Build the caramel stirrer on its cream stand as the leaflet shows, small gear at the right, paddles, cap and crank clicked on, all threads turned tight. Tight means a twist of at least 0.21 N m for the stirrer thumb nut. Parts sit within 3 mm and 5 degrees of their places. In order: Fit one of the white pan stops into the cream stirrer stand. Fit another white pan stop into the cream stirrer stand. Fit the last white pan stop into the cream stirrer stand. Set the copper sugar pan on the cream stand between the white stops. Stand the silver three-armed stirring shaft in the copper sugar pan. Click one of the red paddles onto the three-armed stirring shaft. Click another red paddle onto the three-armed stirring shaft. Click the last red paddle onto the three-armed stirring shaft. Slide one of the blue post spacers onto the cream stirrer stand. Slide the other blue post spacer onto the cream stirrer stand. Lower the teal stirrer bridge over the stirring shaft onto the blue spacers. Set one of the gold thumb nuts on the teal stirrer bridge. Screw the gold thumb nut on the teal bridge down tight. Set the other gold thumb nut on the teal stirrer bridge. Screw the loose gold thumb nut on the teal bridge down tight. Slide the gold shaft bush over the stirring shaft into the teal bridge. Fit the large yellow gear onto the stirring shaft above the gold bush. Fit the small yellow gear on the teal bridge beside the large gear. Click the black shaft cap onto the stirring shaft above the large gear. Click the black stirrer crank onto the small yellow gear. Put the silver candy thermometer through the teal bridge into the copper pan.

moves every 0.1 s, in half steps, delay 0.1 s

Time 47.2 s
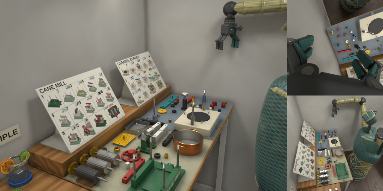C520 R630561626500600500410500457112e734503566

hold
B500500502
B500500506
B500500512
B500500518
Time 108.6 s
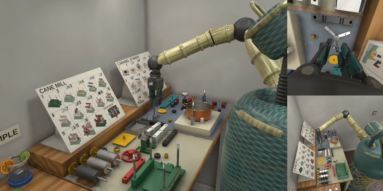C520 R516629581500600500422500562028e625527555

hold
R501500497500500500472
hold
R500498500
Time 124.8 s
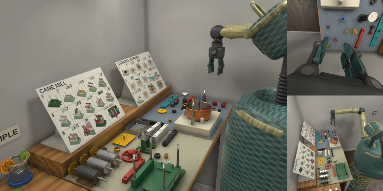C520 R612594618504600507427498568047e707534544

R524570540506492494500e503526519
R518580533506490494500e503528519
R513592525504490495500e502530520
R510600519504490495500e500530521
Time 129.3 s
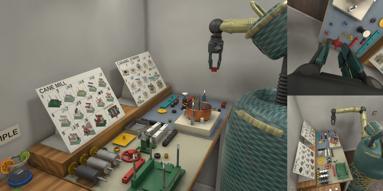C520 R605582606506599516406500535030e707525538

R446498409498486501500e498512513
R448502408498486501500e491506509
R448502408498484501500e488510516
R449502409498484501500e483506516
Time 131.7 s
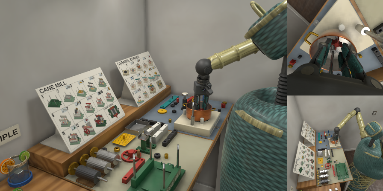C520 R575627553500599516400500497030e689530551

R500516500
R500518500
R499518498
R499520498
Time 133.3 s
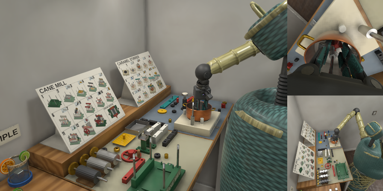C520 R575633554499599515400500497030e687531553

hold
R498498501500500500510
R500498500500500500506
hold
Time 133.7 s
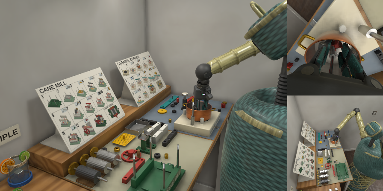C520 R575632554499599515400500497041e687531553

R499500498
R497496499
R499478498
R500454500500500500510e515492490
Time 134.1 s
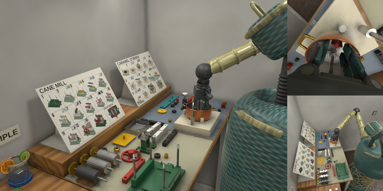C520 R575631554499599515400500497037e688530552

R503428501499496498511e524490485
R503410505496492497500e530488479
R508406511496490497500e532490476
R513408516496488497500e533494477
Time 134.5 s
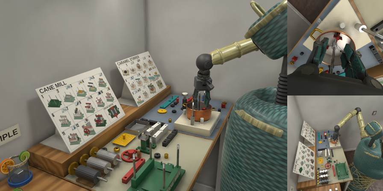C520 R576618554500599514400500494047e692529549

R520416521496488497500e534500484
R525426530496490497500e534504486
R532438537496492497500e533510489
R536450542496492497500e533516494
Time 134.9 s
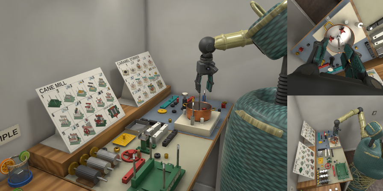C520 R580599559500599512401501486047e700529545

R542460548496490497500e535522497
R546470552496490497500e536528499
R555482559496490497500e539534501
R562490569496490497500e540540503
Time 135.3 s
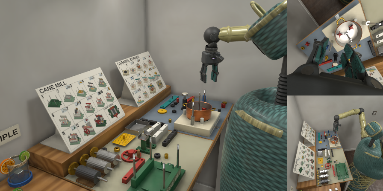C520 R591589571500600508402502478047e710536544

R566498576496490497500e540542503
R568502579496488497500e538544502
R567502578496488497500e533542503
R564504572496488497500e527538504
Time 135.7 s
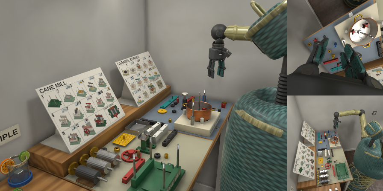C520 R606588588501600505405502470047e719546545

R558512564498490496500
R548522556498492496500
R543532550499492498500
R539542543497490499500
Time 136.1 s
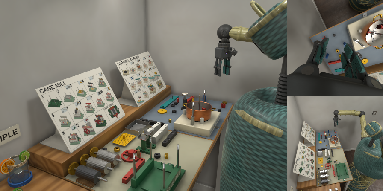C520 R618592601502600502407502463047e723552545

R534554538497490499500e514538509
R530564534496492497500e512538509
R524574528496492497500e511534508
R521582523497490499500e509534509
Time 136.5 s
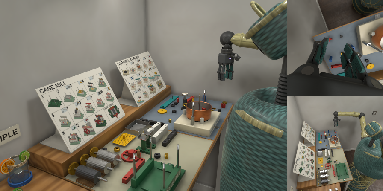C520 R625603609502600499410502457047e725558547

R517592518497488499500e509536509
R514600513496488497500e506536511
R509602509495488498500e502534512
R505594504496490500500
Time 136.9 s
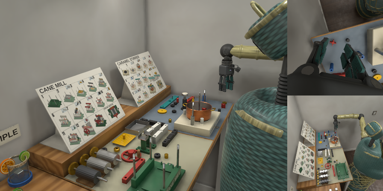C520 R629623613504600496414501449047e727566549

R503576501498494501500
R502556499
R499528498
hold
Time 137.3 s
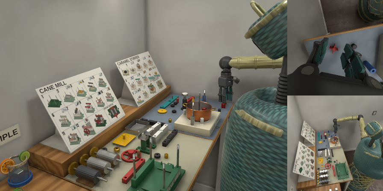C520 R630641614504600494417500445047e727571551

hold
R499498498
R500502500
R500512500
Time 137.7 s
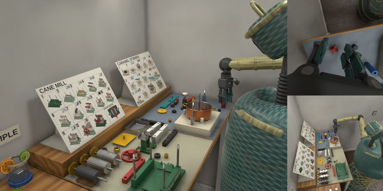C520 R630641614504600494417500445047e727571551

R500520500
R499524498
R499522498
R500514500
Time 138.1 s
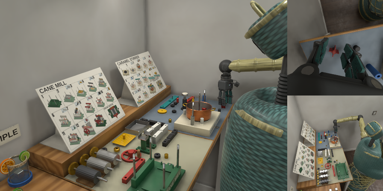C520 R630646614504600494417500445047e727572551

hold
hold
R499498498500500500460
R497498499500500500460
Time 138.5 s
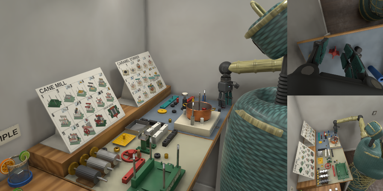C520 R630647614504600494417500445047e727572551

R497498499500500500460
R499500498500500500469
R499496498
R500476500e502502499
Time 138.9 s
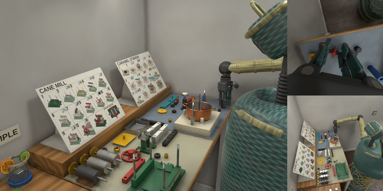C520 R630647614503600494417500445030e726572551

R500452500
R499428498
R496406497
R496394497499498498500e493472495
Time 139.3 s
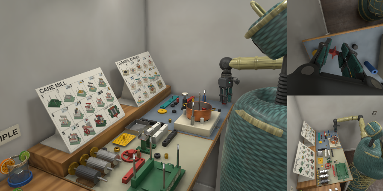C520 R630635614503600494417499445030e727569550

R497390499
R496394497500494500500
R489396492500490500500
R483400486500488500500
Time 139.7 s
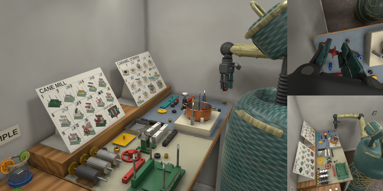C520 R629612614503600494418500442030e725561548

R477408483499488498500e480462497
R472420477499490498500
R467432472500492500500
R460442467500492500500
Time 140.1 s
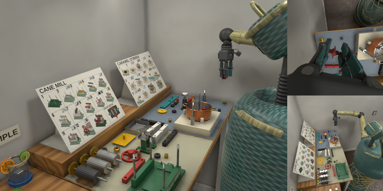C520 R624593610504600495423500436030e720552547

R454450461500490500500
R444464455500490500500e472470504
R438474449498490501500e471472505
R433484443498490501500e466470505
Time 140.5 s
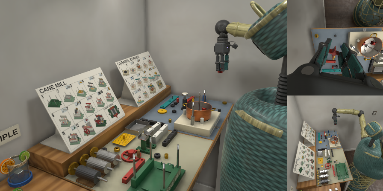C520 R614583601505600495428500430030e714545548

R426492438500490500500e462470505
R419498435500488500500e455468506
R416500432498488501500e453466505
R419502435499488503500e451468506
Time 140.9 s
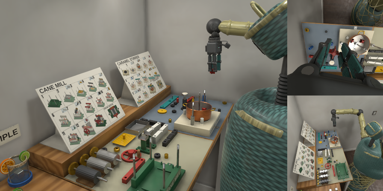C520 R599582589506600496434501425030e707539549

R425506436499490503500e454472507
R433518443498490501500e455478509
R439530451500490500500e457484509
R448540458500490500500e463492511
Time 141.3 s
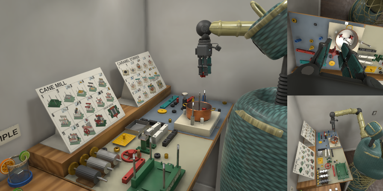C520 R582585574506600496441500419030e694532550

R454548461499492503500e466498514
R462560468499492503500e473506517
R471572475500490500500e474512519
R477584483500490500500e477518521
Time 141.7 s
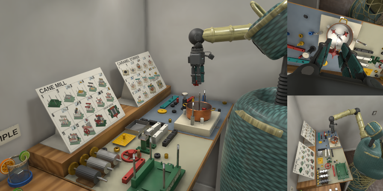C520 R572596567506600496447500415030e687532554

R483590486498490501500e481524524
R491594491e486528525
R495594496501496502500e490530524
R498578496e492526518
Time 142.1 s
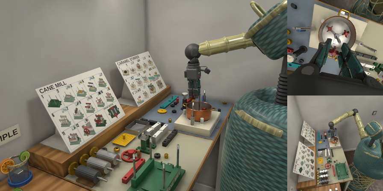C520 R569616564506600496452500412030e683538559

R499556498e493518513
R500528500
R500508500
hold
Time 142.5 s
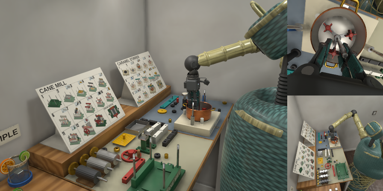C520 R569627564506600497453500412030e682540561

hold
R500502500
R500508500
R499512498
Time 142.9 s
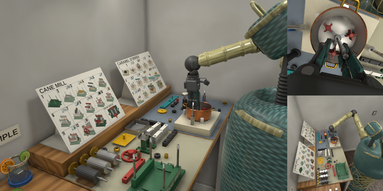C520 R569627564506600497453500412030e682540561

R499516498
R500518500
R500518500
R499520498
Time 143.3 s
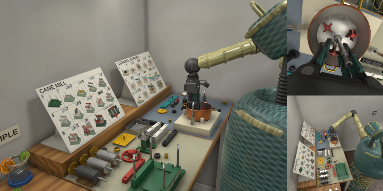C520 R569631564506600497453500412030e681541562

R499522498e498512508
R499526498
R500534500
hold
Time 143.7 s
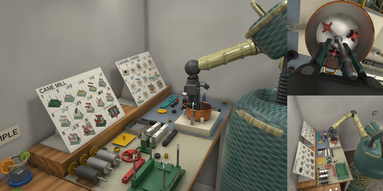C520 R569633564505600498452500412031e681542563

hold
R502516499
R502504499
R501498497
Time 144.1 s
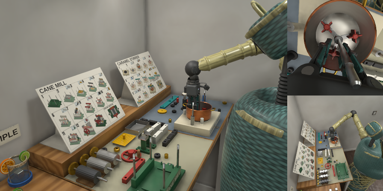C520 R569633564505600497452500412030e681542562

R499494498
R499492498
hold
hold
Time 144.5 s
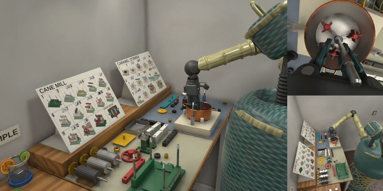C520 R569633564506600497453500412030e681542562

hold
R500498500500500500510
R500498500500500500506
hold
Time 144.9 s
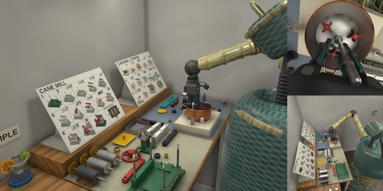C520 R569632564506600497453500412041e681542562

hold
R499498498
R499478498e503498496
R500454500e509490491
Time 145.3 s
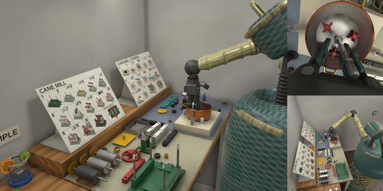C520 R569632564506600497453500412036e681541562

R500428504e512480484
R499410510501498502500e513476482
R497410520e511478483
R497422531501498502500e504484486
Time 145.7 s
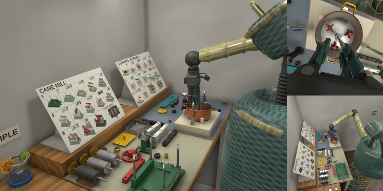C520 R569615566505600497453500412036e684537558

R495442546501496502500e499492494
R496462556e494498501
R501480572500498500500e495508507
R506494583501498502500e499516510
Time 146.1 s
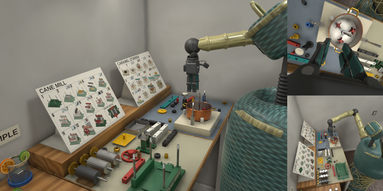C520 R568604576504600497455499411036e684536558

R526502582501498502500e514522509
R544502574503498501500e531524503
R558502557504498503500e546526498
R563506541e554528496
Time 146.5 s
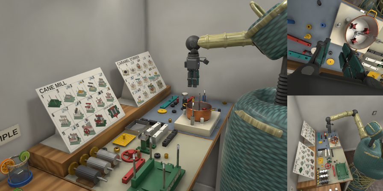C520 R575604594503600498456499410036e690542559

R559522529503498501500
R549542523503496501500
R536564517
R527580513501498502500
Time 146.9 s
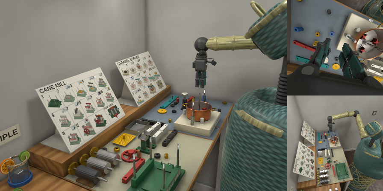C520 R587610600501600499458500409036e699549559

R518592508501496502500e520544512
R512594505e515544515
R505580502
R502558499
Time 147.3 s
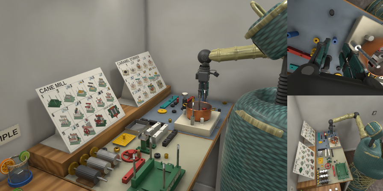C520 R591630602500600499460499408036e702557561

R501528497
hold
hold
hold
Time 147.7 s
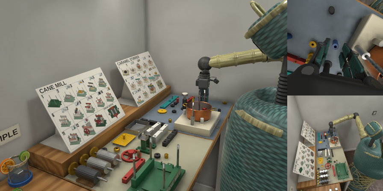C520 R591636602500600499460500408036e702558562

hold
hold
R499518498
R499538498
R500546500e498518508
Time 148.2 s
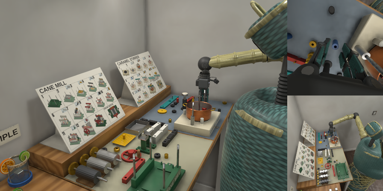C520 R591638602500600499460500408036e702558562

R500538500e501518506
R499522498
R499506498
hold
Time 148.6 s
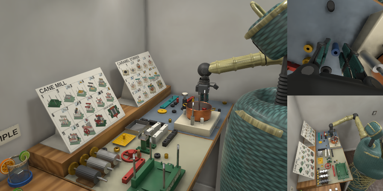C520 R591645602500600499460499408036e701561563

R499498498501500502475
hold
hold
hold
